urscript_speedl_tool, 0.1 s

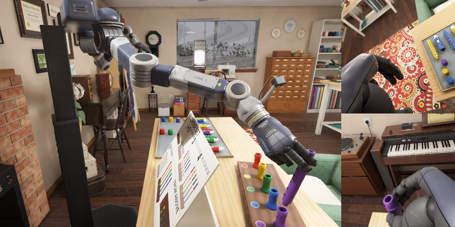R 328 259 450, 71 69 -8, -15 4 -99, 17, tips 16 28 124, 24 59 126, 6 61 125, -10 43 56, -22 42 51. L -180 68 1490, 0 100 0, -98 0 -19, 50, tips 15 -14 124, 24 -80 126, 6 -79 125, -10 -40 66, -21 -39 60. Base. Camera 496, 0 29 96, 100 1 0

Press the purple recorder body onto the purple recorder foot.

speedl(in_tool([0.000, 0.000, 0.000, 0.00, 0.00, 0.00]), a=5) # right
rq_move(249) # right
set_thumb([0.000, 0.000, 0.000]) # right
set_index([0.000, 0.000, 0.000]) # right
set_middle([0.000, 0.000, 0.000]) # right
set_ring([0.000, 0.000, 0.000]) # right
set_little([0.000, 0.000, 0.000]) # right
speedl(in_tool([0.000, 0.000, 0.000, 0.00, 0.00, 0.00]), a=5) # left
rq_move(123) # left
set_thumb([0.000, 0.000, 0.000]) # left
set_index([0.000, 0.000, 0.000]) # left
set_middle([0.000, 0.000, 0.000]) # left
set_ring([0.000, 0.000, 0.000]) # left
set_little([0.000, 0.000, 0.000]) # left
set_base([0.000, 0.000, 0.00])
